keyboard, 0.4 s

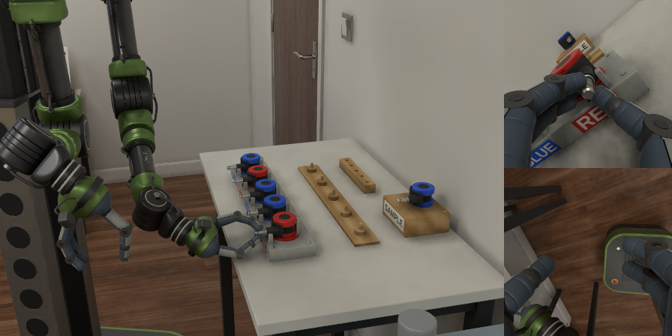R -285 537 893, 14 99 -1, -99 14 4, 62, tips 0 -40 146, 12 39 147, -12 39 146. L -10 622 1113, 99 3 14, 8 71 -70, 7, tips 0 10 145, 12 -10 146, -12 -17 147. Base. Camera 1510, -1 39 92, 100 3 0

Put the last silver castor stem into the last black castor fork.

L> x3 thumb 0 5 3 index 0 -9 5
